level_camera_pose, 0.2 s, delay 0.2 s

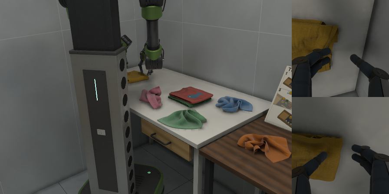R -33 640 1995, -4 100 -7, 72 -2 -70, 55, tips 0 -38 145, 12 33 147, -12 33 146. L -210 624 2141, -4 97 22, -51 -21 84, 44, tips 0 31 146, 12 -29 147, -12 -30 147. Base. Camera 1479, -2 38 92, 100 5 0
R492660749496600493572498430055t500500500i500500500m500500500 L448656785496597522449479584044t500500500i500500500m500500500 B500500500

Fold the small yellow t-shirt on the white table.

R496651741499600497577499436058i500504500m500504500 Lm500501500
